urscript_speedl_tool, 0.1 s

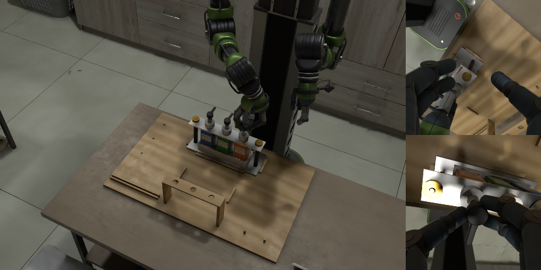R 163 1091 1061, -15 99 2, -98 -15 13, 12, tips 0 -13 143, 12 16 145, -12 15 145. L 313 976 1008, -1 99 14, 6 14 -99, 40, tips 0 29 146, 12 -28 147, -12 -28 147. Base. Camera 1298, 1 73 68, 100 -1 0

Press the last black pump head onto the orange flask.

speedl(in_tool([0.000, 0.000, 0.000, 0.00, 0.00, 0.00]), a=5) # right
rq_move(255) # right
set_thumb([0.000, 0.000, 0.000]) # right
set_index([0.000, 0.000, 0.000]) # right
set_middle([0.000, 0.000, 0.000]) # right
speedl(in_tool([0.000, 0.000, 0.000, 0.00, 0.00, 0.00]), a=5) # left
rq_move(174) # left
set_thumb([0.000, 0.000, 0.000]) # left
set_index([0.000, 0.000, 0.000]) # left
set_middle([0.000, 0.000, 0.000]) # left
set_base([0.000, 0.000, 0.00])
